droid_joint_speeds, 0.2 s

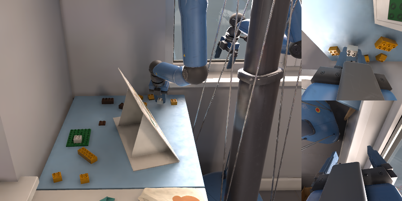R joints -13 -36 143 0 -93 -73, 261 -173 964, 24 6 -97, 97 -7 23, 94. L joints -4 -17 97 16 -65 131, 371 141 781, 25 -26 -93, 74 67 1, 31. Torso joints 774. Base. Camera -887 974 1570, 75 -46 -47, -53 -85 -1

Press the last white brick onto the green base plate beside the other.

[0.00, 0.01, -0.01, 0.00, -0.01, 0.00, 0.00, 0.21, 0.22, 0.19, -0.34, -0.64, -0.14, 0.78, 0.000, 0.000, 0.000, 0.00]
